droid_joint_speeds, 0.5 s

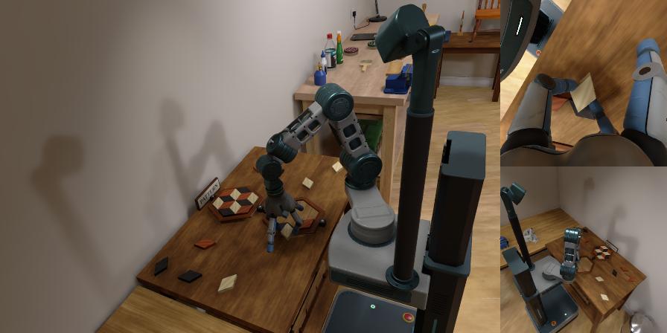R joints 62 -103 12 121 -9 53 53, 338 76 64, -14 1 -99, 99 -10 -14, 40, tips 0 -30 157, 114 0 146, 0 29 158, -114 0 147. Torso joints 550. Base. Camera -120 911 968, 47 -70 -54, -87 -47 -16

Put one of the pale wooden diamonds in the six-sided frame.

[0.19, 0.28, -0.01, 0.10, 0.05, 0.04, -0.68, 0.85, 0.000, 0.000, 0.000, 0.000, 0.000, 0.000, 0.000, 0.000, 0.000, 0.003, 0.000, 0.001, 0.000, 0.000, 0.000, 0.000]
